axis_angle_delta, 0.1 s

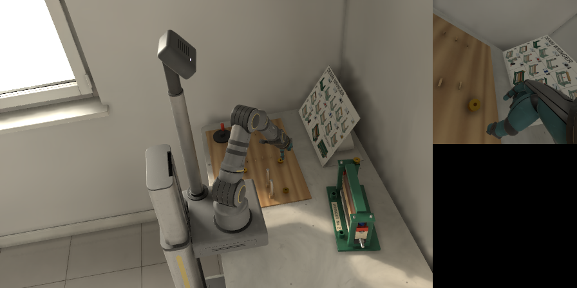R 359 366 830, 1 -1 -100, 67 74 0, 35, tips 13 6 105, 13 72 106, 5 36 62. Base. Camera 13 -1085 2283, 2 74 -67, 98 -13 -12

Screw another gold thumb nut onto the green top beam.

position: -2.8 2.0 -3.3; rotation: 0.04 0.04 1.00 11.0; thumb: 0.0 0.0 0.0; index: 0.0 0.0 0.0; middle: 0.0 0.0 0.0
base: 0.0 0.0 0.0
